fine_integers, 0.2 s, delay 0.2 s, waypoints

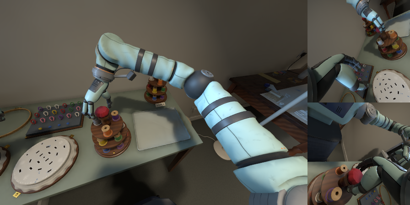R 488 44 224, -1 0 -100, -60 80 1, 49, tips 12 8 105, 20 70 106, 6 70 106. L 466 296 271, 0 -1 -100, -82 57 0, 39, tips 12 -13 104, 20 -65 105, 5 -65 105. Base. Head -20 31. Camera 212 -29 520, 64 -29 -71, -33 -94 9
48774,4424,22390,9994,-29737,-76,4949,1241,791,10477,2030,7023,10554,560,6976,10588,46626,29559,27142,14547,-27791,105,3883,1238,-1349,10423,2006,-6497,10543,541,-6488,10515,0,0,0,-3457,5455

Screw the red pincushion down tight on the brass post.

48660,4451,22416,11728,-29091,-32,2823,1242,1180,10477,2029,6398,10554,560,6228,10590,46613,29458,27181,14544,-27796,102,3943,1251,-1352,10423,2006,-6563,10540,537,-6459,10513,-37,-85,1,-3380,5459
